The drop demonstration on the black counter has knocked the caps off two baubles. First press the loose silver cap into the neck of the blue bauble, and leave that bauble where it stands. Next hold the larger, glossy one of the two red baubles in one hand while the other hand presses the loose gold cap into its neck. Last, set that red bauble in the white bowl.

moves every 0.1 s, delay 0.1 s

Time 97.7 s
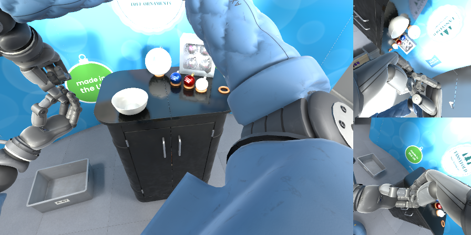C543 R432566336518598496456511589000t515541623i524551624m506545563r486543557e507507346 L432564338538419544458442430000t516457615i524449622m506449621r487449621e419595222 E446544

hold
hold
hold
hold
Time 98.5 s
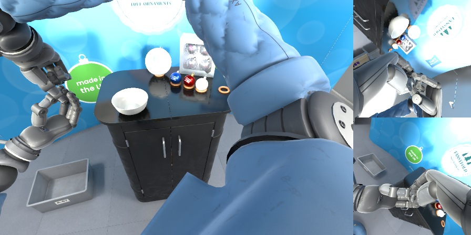C543 R432566336518598497456511589000t515541623i524551624m506545563r486543557e507507346 L432564338538419544458442430000t516457615i524449622m506449621r487449621e419595222 E446544

hold
hold
hold
hold
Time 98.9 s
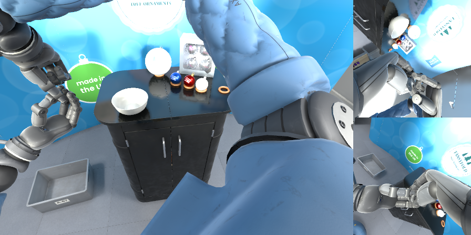C543 R432566336518598497456511589000t515541623i524551624m506545563r486543557e507507346 L432564338538419544458442430000t516457615i524449622m506449621r487449621e419595222 E446544

hold
hold
Lt503482489
hold
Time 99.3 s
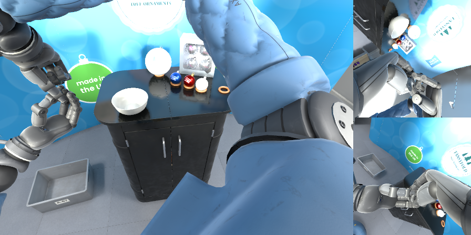C543 R432566336518598497456511589000t515541623i524551624m506545563r486543557e507507346 L432564338538419544458442430000t516457615i524449622m506449621r487449621e419595222 E446544

hold
hold
hold
hold
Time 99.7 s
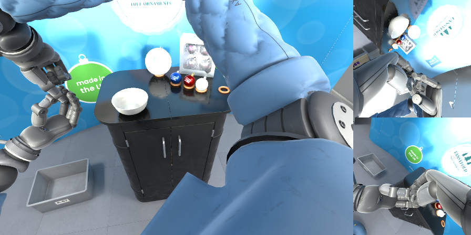C543 R432566336518598496456511589000t515541623i524551624m506545563r486543557e507507346 L432564338538419544458442430000t516457615i524449622m506449621r487449621e419595222 E446544

hold
hold
Lt503482488
hold
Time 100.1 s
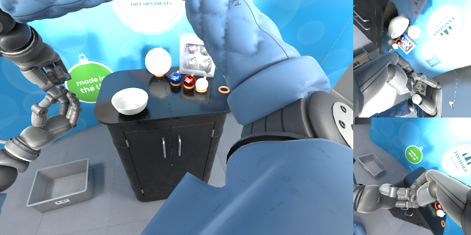C543 R432566336518598497456511589000t515541623i524551624m506545563r486543557e507507346 L432564338538419544458442430000t516456615i524449622m506449621r487449621e419595222 E446544

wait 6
Lt502486491i500506498m500502499
Lt499498495i500498502m500501500
Lt497507497i501493503m500499500
Lt497507497i501491503r500499500
Lt498504499i501493501m500497500r500497500
Lm500497500r500496500
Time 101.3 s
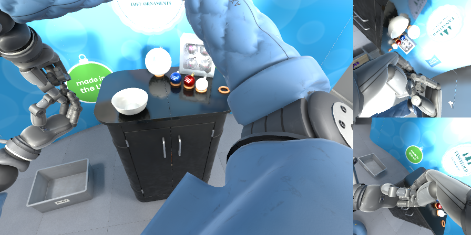C543 R432566336518598496456512589000t515541623i524551624m506545563r486543557e507507346 L432564338538419544458442430000t515461612i524443625m506448621r487448621e419595222 E446544

Lt500507505i501494500m500491502r499493500
Lt501517509i501487501m500484503r498483500
Lt502529510i502482501m500482503r498479500
Lt503537508i502480501m500481502r498478500
